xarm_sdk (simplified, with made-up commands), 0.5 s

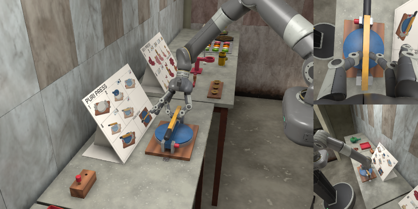R 594 -147 125, 3 50 -87, 100 5 7, 11, tips 0 -18 175, 30 105 172, 0 16 176, -30 96 176. Base. Camera 284 984 784, 30 -84 -46, -94 -33 -1
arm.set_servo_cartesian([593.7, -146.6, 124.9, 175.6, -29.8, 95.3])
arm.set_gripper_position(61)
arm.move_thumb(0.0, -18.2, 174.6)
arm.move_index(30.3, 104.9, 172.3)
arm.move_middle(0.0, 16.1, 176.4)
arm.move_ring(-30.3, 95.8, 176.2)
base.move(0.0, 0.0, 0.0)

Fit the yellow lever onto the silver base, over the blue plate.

arm.set_servo_cartesian([594.4, -146.8, 97.4, 175.6, -29.9, 95.3])
arm.set_gripper_position(0)
arm.move_thumb(0.0, 7.5, 161.8)
arm.move_index(30.3, 107.4, 170.6)
arm.move_middle(0.0, -21.8, 154.5)
arm.move_ring(-30.3, 95.7, 176.2)
base.move(0.1, 0.0, 0.0)
